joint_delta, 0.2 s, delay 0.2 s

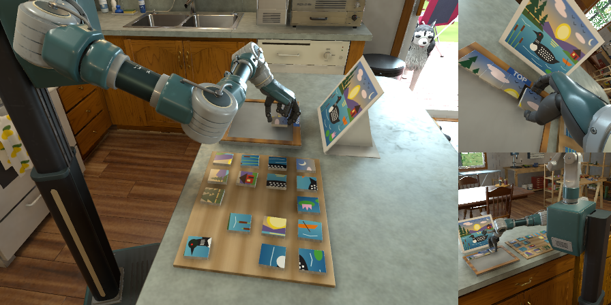R joints 62 22 -76 90 27 -90 84, 606 -19 980, -1 -1 -100, 94 -35 -1, 46, tips 15 16 125, 24 76 125, 7 77 125, -10 42 57, -22 41 52. Torso joints 816. Base. Camera 287 -835 1472, 15 80 -58, 98 -20 -2

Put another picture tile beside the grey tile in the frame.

R493498495496490501506485t501509499i499495500m500497500r500500500l500500500 B500500500
